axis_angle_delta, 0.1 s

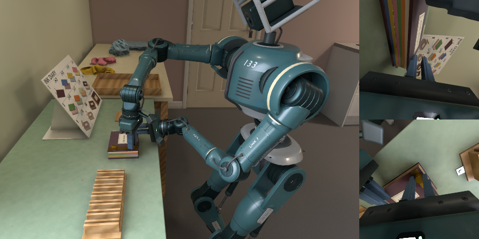R 493 -71 57, 1 -2 -100, 48 88 -1, 19. L 474 -188 56, 90 -39 -20, 19 -8 98, 12. Base. Camera 572 801 604, -26 -86 -45, -96 26 5

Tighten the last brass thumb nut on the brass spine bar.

right position: 0.0 0.1 -0.1; rotation: 0.03 0.00 -1.00 28.3; gripper: 1.0
left position: 0.0 0.0 -0.4; rotation: 0.34 0.94 -0.03 0.6; gripper: 1.2
